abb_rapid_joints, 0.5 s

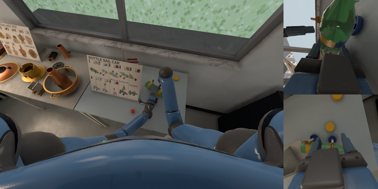R joints -10 13 107 -16 -102 33, 555 -189 132, 33 -21 -92, -47 -88 3, 68. L joints -46 5 67 -116 -31 30, 544 -114 60, 95 -31 -4, -4 3 -100, 61. Torso joints 655. Base. Camera 96 -1 803, 48 -1 -88, -2 -100 0
T_ROB_R: MoveAbsJ [-10.3,12.5,107.1,-15.7,-102.1,32.5], vmax, fine, tool0;
T_ROB_R: g_MoveTo 67.5;
T_ROB_L: MoveAbsJ [-45.9,5.4,67.1,-115.9,-31.0,29.6], vmax, fine, tool0;
T_ROB_L: g_MoveTo 61.3;
Set_torso [655.4];
Set_base [0.0,0.0,0.0];

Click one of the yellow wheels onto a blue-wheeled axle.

T_ROB_R: MoveAbsJ [-3.0,16.8,94.9,-4.1,-98.1,11.4], vmax, fine, tool0;
T_ROB_L: g_MoveTo 58.7;
